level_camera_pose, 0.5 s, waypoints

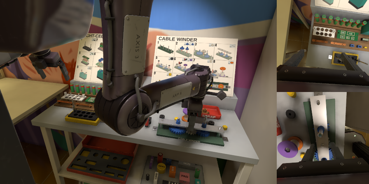R 213 405 557, 0 100 0, -24 0 -97, 46. L -380 273 730, 7 94 34, 98 0 -19, 110. Base. Camera 457, 0 43 90, 100 -1 0
R553601389500600500476500403046 L405568432507594534598500481110 B500500500

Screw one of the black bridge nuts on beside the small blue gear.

R555590390
